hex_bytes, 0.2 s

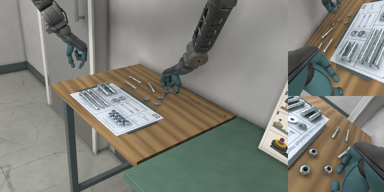R 133 524 1054, 0 100 -3, -61 2 79, 7, tips 17 31 106, 18 63 107, 6 43 74, -10 40 66. L -265 469 1163, -10 100 0, -99 -10 -6, 4, tips 15 -33 124, 16 -61 126, 6 -44 74, -10 -40 66. Base. Camera 568, 3 46 89, 100 -5 0

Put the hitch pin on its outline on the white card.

63A9138507D37F4635EE8800800800800800800800800800800800800800800800800800800F40800800800800800800800800800800800800800800800
